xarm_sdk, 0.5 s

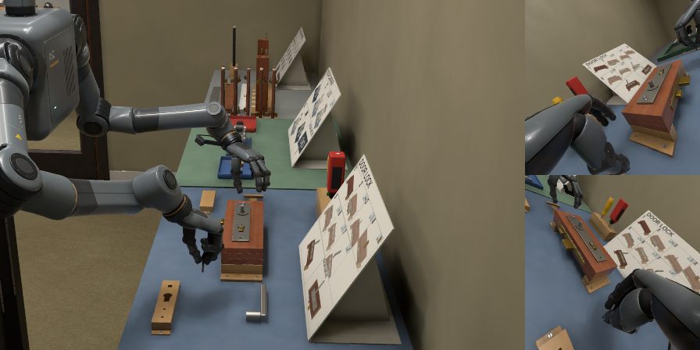R 452 -145 101, 0 0 -100, 90 45 0, 1, tips 17 38 123, 24 56 125, 6 54 124, -13 41 63. L 547 292 90, 18 -31 -93, -76 56 -33, 64, tips 17 -6 124, 27 -87 125, 6 -87 124, -13 -40 67. Base. Camera 586 -1481 826, 0 93 -37, 100 1 3
right.set_servo_cartesian([452.4, -145.0, 101.1, 179.9, -0.2, 116.4])
right.set_gripper_position(7)
right.move_thumb(16.7, 38.1, 123.4)
right.move_index(24.3, 56.5, 124.6)
right.move_middle(5.6, 54.1, 124.5)
right.move_ring(-13.3, 41.2, 63.3)
left.set_servo_cartesian([546.8, 291.8, 89.8, -160.4, -7.9, -129.6])
left.set_gripper_position(569)
left.move_thumb(16.8, -6.2, 123.6)
left.move_index(27.2, -86.8, 124.7)
left.move_middle(5.6, -87.1, 124.3)
left.move_ring(-13.1, -40.3, 67.0)
base.move(0.0, 0.0, 0.0)

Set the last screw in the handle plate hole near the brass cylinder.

right.set_servo_cartesian([514.2, -40.0, 129.5, 180.0, 0.0, 107.7])
right.set_gripper_position(0)
right.move_thumb(16.7, 40.5, 122.7)
right.move_index(24.4, 55.2, 124.2)
right.move_middle(5.6, 53.1, 124.8)
right.move_ring(-13.2, 41.2, 63.3)
left.set_servo_cartesian([547.1, 292.2, 89.5, -160.4, -8.0, -129.6])
left.set_gripper_position(570)
left.move_thumb(16.9, -6.0, 123.6)
left.move_index(27.3, -86.7, 124.6)
left.move_middle(5.6, -87.5, 124.3)
left.move_ring(-13.1, -40.2, 67.0)
